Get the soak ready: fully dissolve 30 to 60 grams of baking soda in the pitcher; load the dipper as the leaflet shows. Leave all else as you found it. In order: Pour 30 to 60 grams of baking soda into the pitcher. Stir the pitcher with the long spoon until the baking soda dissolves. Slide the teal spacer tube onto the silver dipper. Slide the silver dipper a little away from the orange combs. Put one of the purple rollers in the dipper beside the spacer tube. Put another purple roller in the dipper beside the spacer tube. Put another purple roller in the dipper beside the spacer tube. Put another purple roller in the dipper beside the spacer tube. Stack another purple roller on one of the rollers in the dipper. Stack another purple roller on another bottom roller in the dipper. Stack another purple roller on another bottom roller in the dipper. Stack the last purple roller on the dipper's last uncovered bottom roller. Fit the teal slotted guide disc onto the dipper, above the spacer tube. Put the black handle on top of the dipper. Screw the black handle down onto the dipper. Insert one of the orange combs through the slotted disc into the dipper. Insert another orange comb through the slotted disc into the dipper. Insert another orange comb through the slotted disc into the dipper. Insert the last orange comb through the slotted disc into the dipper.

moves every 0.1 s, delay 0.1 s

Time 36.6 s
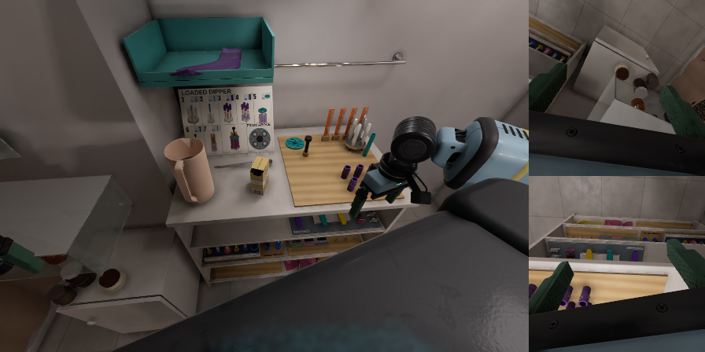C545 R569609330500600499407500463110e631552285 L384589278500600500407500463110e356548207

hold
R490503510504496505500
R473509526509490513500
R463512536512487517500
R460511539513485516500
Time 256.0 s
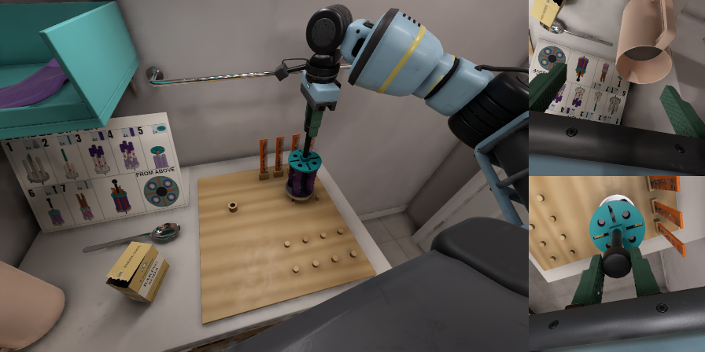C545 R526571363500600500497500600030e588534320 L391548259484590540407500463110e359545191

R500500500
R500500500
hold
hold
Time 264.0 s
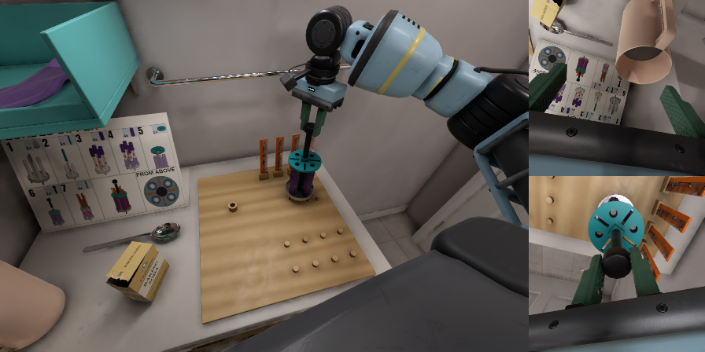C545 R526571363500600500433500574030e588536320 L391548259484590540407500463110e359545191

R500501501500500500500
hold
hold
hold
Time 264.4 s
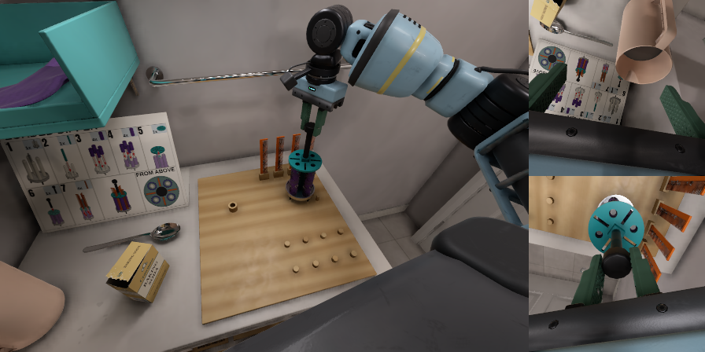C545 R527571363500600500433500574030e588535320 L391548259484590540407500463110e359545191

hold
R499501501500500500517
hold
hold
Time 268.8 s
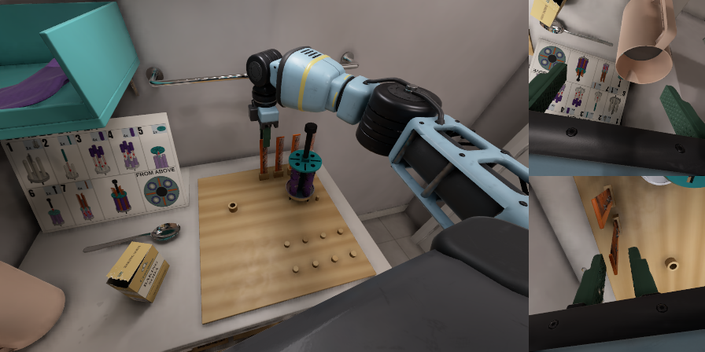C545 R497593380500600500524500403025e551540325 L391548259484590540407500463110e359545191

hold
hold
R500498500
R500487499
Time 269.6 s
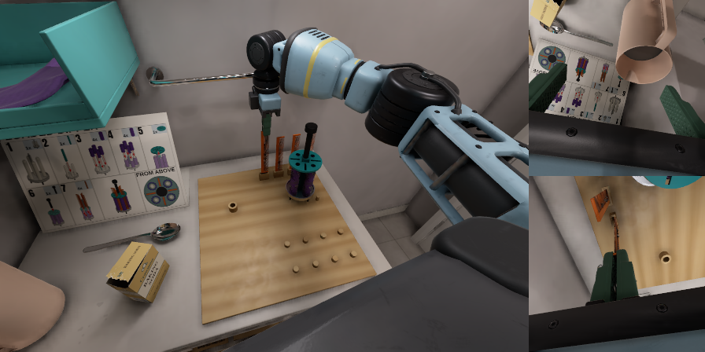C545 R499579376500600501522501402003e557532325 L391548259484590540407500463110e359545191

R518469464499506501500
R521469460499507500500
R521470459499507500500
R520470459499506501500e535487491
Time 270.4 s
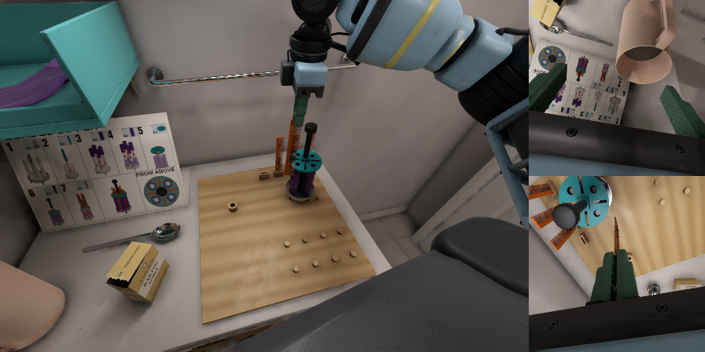C545 R518554346498600501502501400003e588522318 L391548259484590540407500463110e359545191

R538490513499507501500e525495488
R541496525499507500500e520502491
R539497529500506500500
R527499526500505500500
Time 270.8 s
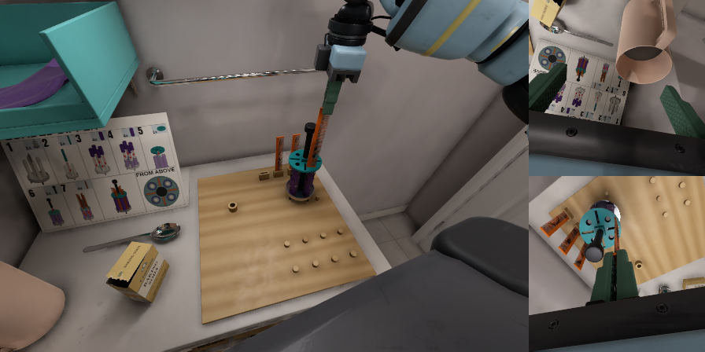C545 R535551355497600500492500400003e597521314 L391548259484590540407500463110e359545191

R513500520500504500500
R501501512
R493502506501501500500
hold
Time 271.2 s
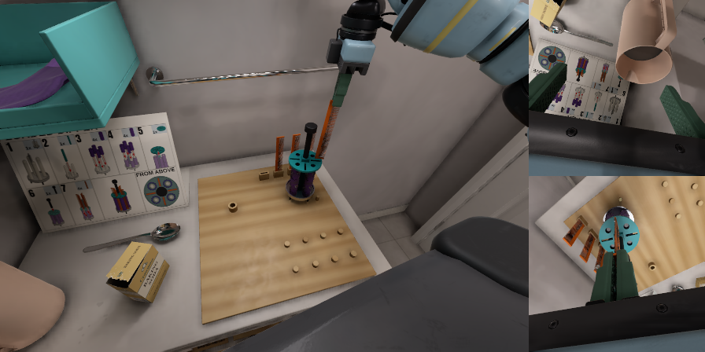C545 R538552361497600500488500401003e596522314 L391548259484590540407500463110e359545191

hold
R500500500
hold
hold
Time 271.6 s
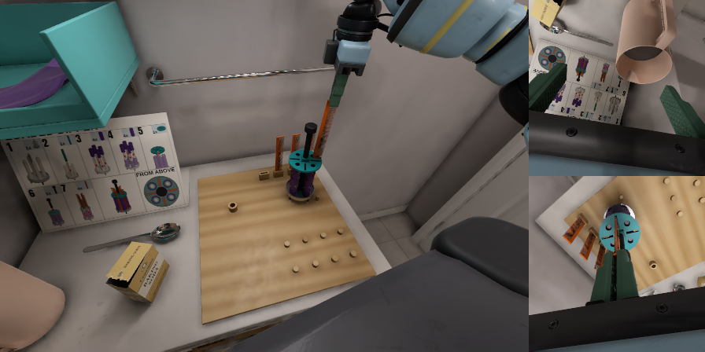C545 R537552361497600501488500401003e595522315 L391548259484590540407500463110e359545191

R499502500
R499504501499500500500
R499504501
R499504501
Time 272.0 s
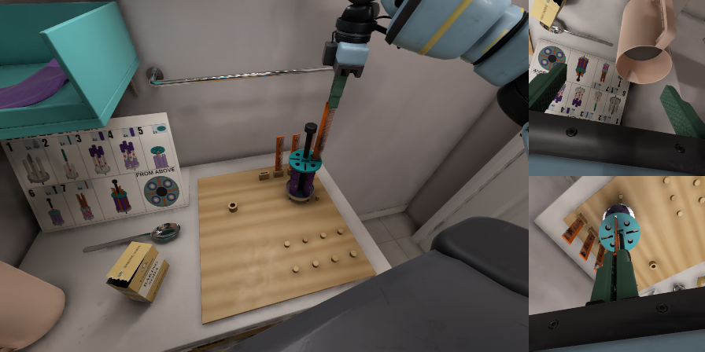C545 R536553361497600500488499401003e595522315 L391548259484590540407500463110e359545191

R499505500
R500505500
R500504500
R500504500
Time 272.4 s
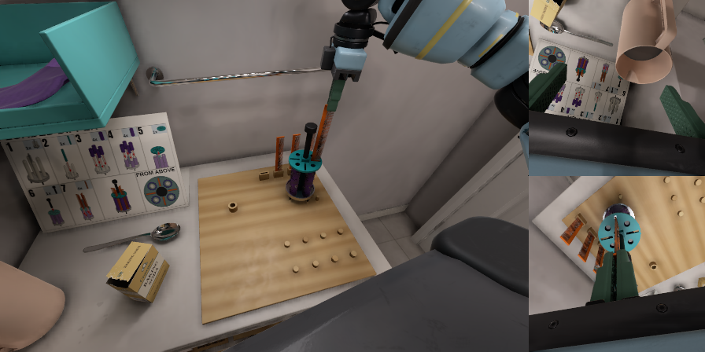C545 R536555361497600500488499401003e595523315 L391548259484590540407500463110e359545191

R500503500
R500502500
hold
hold
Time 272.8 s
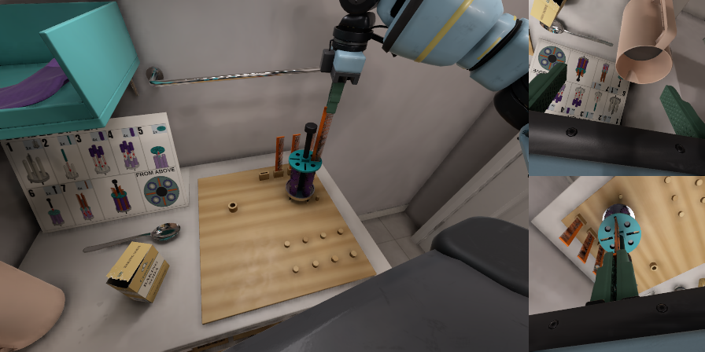C545 R536556361497600500488499401003e595524315 L391548259484590540407500463110e359545191

hold
R500516500
R500531500
R499537501e505512500
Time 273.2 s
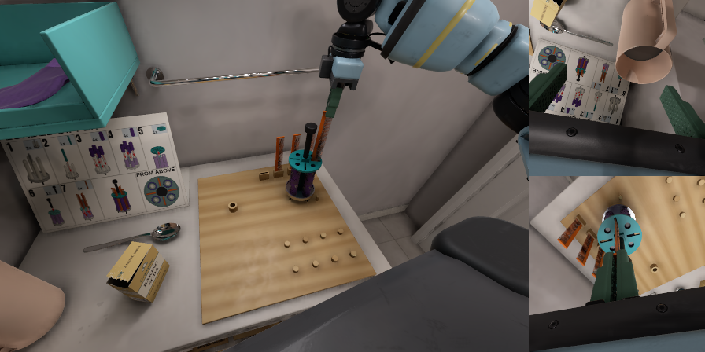C545 R536563361497600500488499401003e597527315 L391548259484590540407500463110e359545191

R499536501500500500500e505510499
R500535500
R499533499
R499530500
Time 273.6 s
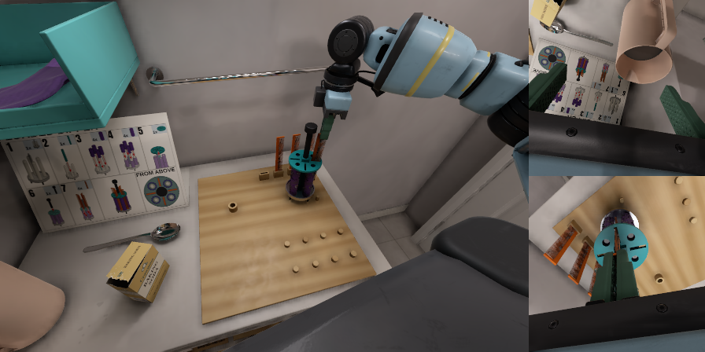C545 R536577361497600499488499401003e598531315 L391548259484590540407500463110e359545191

R500523500
R500514500
R500507500500500500513
R500503500
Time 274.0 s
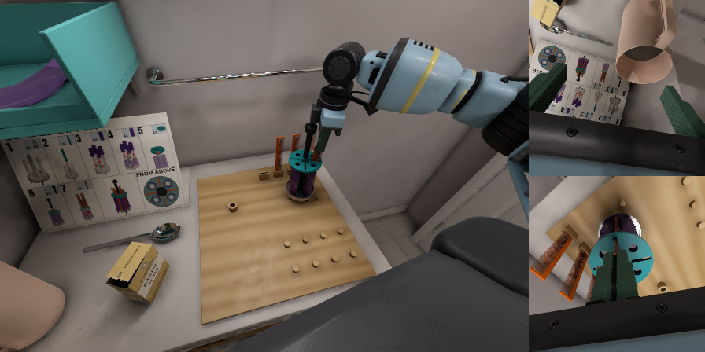C545 R535585361497600499488499401003e599535315 L391548259484590540407500463110e359545191

hold
hold
hold
hold
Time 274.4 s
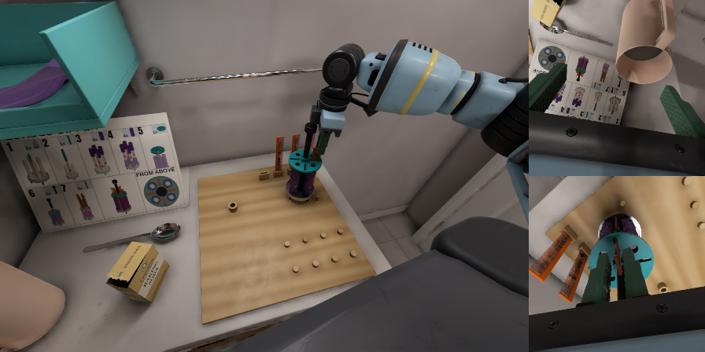C545 R535586361497600499488499401016e599535315 L391548259484590540407500463110e359545191

R504485504500499499500
R507473511500498499512
R504478522500495500500
R500491532500493500500e478493510
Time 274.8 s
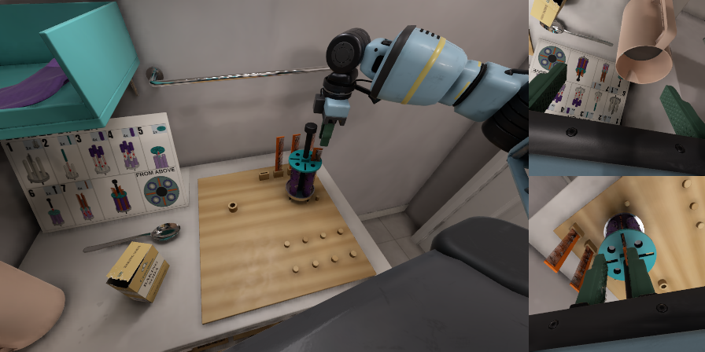C545 R537578367498600499492499400028e596533317 L391548259484590540407500463110e359545191

R496499539500492499500e469495513
R491503540501491499500e463498514
R482506532501490499500
R473505521501490499500
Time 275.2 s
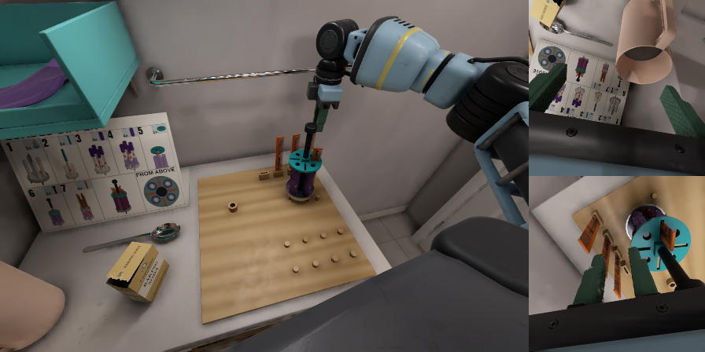C545 R533579382499600499506499400028e581532322 L391548259484590540407500463110e359545191

R463506509501490499500
R457506502501490499500
R460508499501492499500
R467510498501494499500
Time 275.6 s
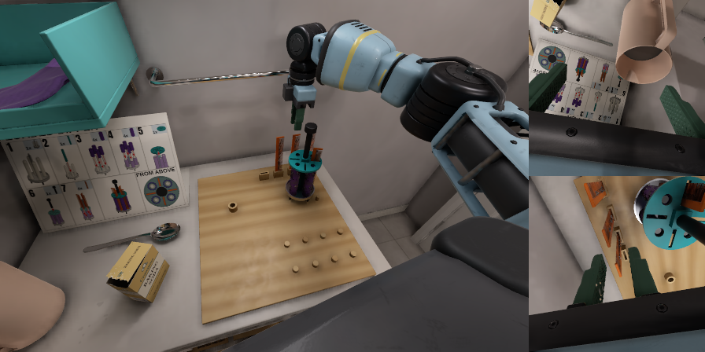C545 R516582384500600499520499402028e565533325 L391548259484590540407500463110e359545191

R479511498501496500500
R490509499500498500500
R497505500500499500500
hold
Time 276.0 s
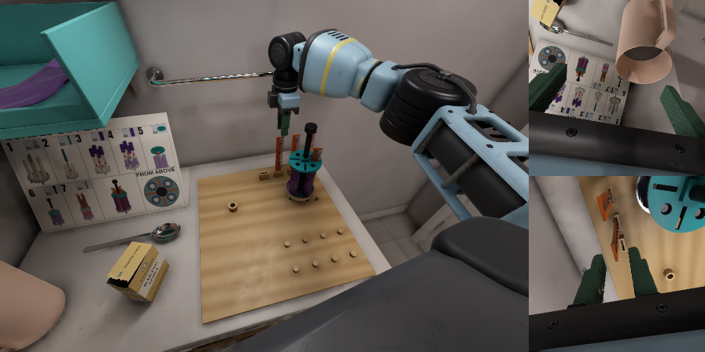C545 R510586384501600500524499403028e559535325 L391548259484590540407500463110e359545191

hold
hold
R500511500
R500520499500499501500e505506500
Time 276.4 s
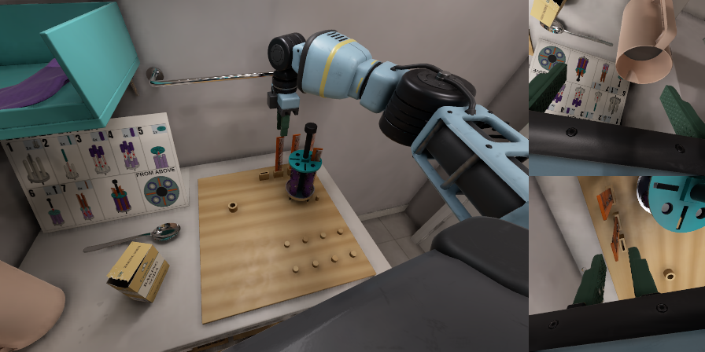C545 R510587384500600500524500403028e560536325 L391548259484590540407500463110e359545191

R501519499
R501510500500500500472
R500506500
hold
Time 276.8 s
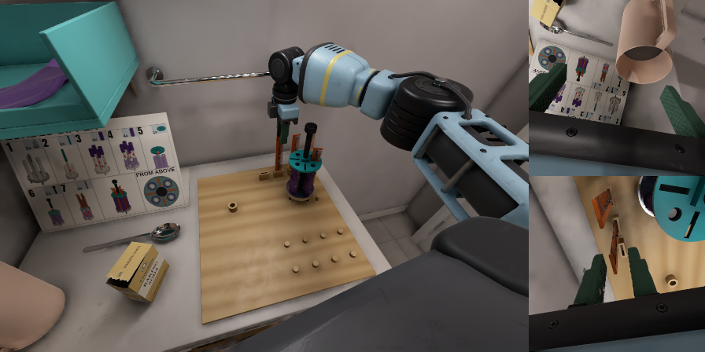C545 R510593384500600500525500403012e561538325 L391548259484590540407500463110e359545191

hold
R500497500
R500486500
R500473499500502500500
